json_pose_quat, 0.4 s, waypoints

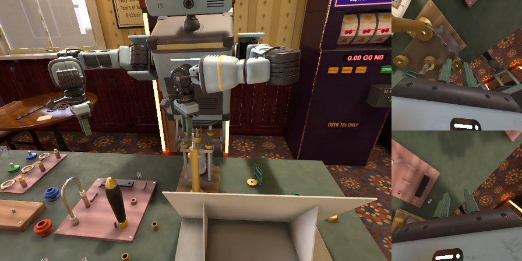R 346 -418 962, 0 0 -100, -65 -76 0, 34. L 344 0 968, 0 0 -100, -81 -59 0, 25. Base. Camera 1042 137 1346, -87 -13 -47, -12 99 -5
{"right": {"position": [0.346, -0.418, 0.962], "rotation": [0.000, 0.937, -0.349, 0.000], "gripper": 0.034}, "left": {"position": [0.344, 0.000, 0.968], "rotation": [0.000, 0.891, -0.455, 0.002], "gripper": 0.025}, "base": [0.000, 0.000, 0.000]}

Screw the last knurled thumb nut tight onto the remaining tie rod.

{"right": {"position": [0.346, -0.418, 0.961], "rotation": [0.001, 0.937, -0.349, 0.000]}, "left": {"position": [0.345, 0.002, 0.968], "rotation": [0.000, 0.812, -0.584, 0.000], "gripper": 0.000}}
